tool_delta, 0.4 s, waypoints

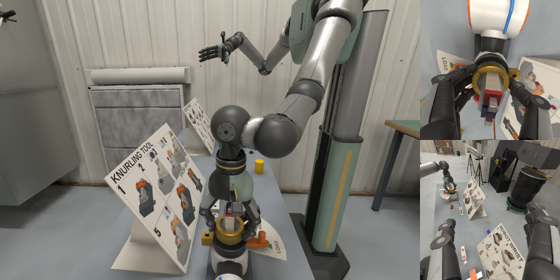R 19 -30 1118, -51 37 -78, -86 -21 46, 126, tips 0 -75 145, 23 74 147, 0 74 147, -23 74 147. L 37 339 355, 0 100 1, -100 0 5, 58, tips 0 39 145, 23 -31 147, 0 -37 147, -23 -26 146. Base. Camera 475, -1 35 94, 100 3 0

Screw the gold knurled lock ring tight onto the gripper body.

R500500500500500500500 L501500500499500514485t500486498i500510498m500508499r500505500 B500500500
